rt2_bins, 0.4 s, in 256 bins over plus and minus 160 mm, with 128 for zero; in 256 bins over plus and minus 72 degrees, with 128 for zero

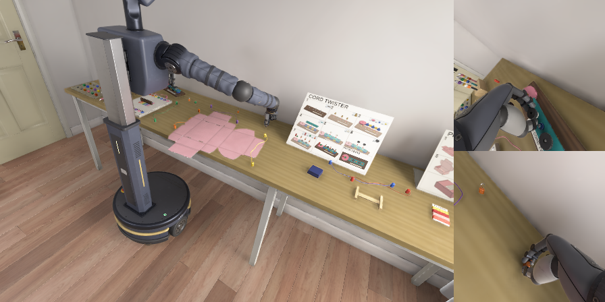R 515 -564 15, 0 0 -100, 97 26 0, 5, tips 15 36 125, 24 53 126, 6 57 125, -10 42 59, -22 40 54. L 556 265 63, 0 -1 -100, -38 -92 0, 19, tips 14 -29 124, 24 -63 126, 6 -63 126, -10 -40 66, -21 -39 60. Base. Camera -760 -956 723, 72 37 -59, 51 -86 8

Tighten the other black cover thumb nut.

0 128 128 128 128 128 128 255 128 128 128 128 128 128 128 128 128 128 128 128 128 128 128 128 128 127 128 128 119 251 129 118 124 126 134 126 128 135 125 128 128 125 129 128 125 128 128 128
